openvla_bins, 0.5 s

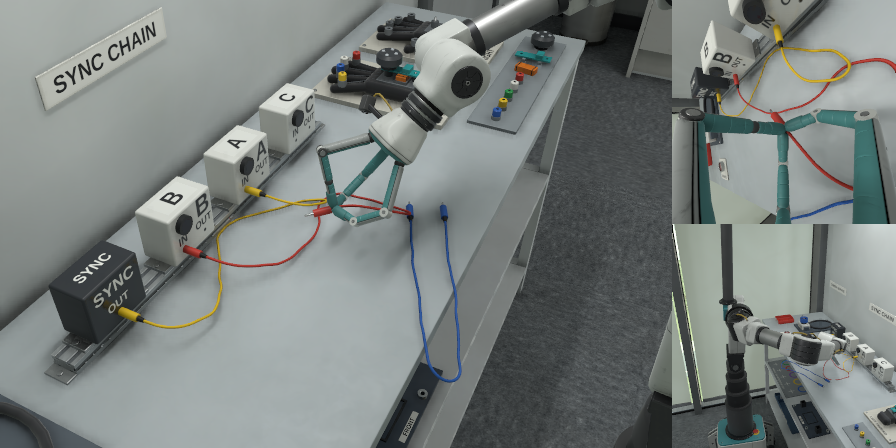R -20 -8 1043, -66 71 25, 72 50 48, 1, tips 0 -5 165, 8 3 168, -8 3 168. Base. Camera 714, 0 -77 -64

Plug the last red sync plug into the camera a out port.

110 100 162 119 175 178 0 128 128 128 128 128 128 128 128 128 128 128 128
